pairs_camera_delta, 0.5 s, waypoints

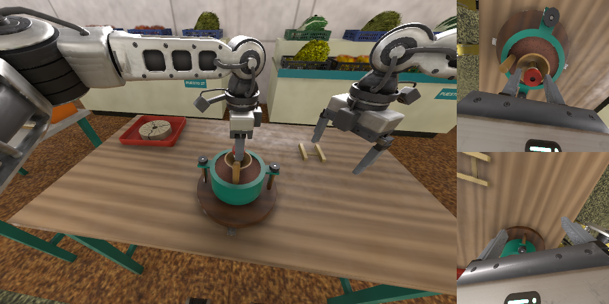R 261 -1 370, 0 75 66, 37 61 -70, 110. L 28 -8 406, 0 75 66, 3 -66 75, 45. Base. Head 3 41. Camera 440, 0 -75 -66

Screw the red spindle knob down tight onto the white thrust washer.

R: position x=+0 y=+0 z=+0 | L: position x=+0 y=+0 z=+0 rotation rx=+0.0 ry=-1.5 rz=-1.3 grip=-40
